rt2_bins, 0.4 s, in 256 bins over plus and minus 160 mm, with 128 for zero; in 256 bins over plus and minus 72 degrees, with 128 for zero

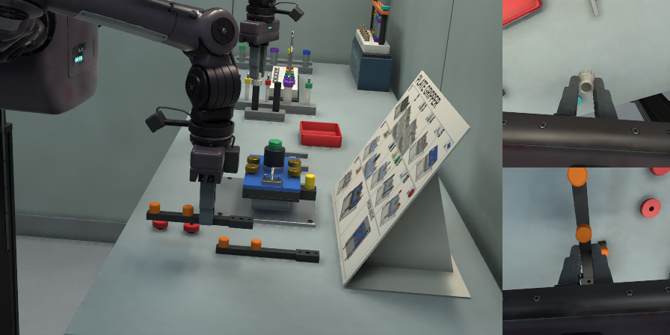R 454 -325 76, -1 1 -100, -9 100 1, 13. L 441 303 183, 0 0 -100, -35 -94 0, 17. Base. Camera 653 -1411 525, -12 94 -32, 99 14 6

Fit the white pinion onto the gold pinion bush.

0 128 118 86 128 128 128 255 128 128 128 128 128 128 255 128 128 128
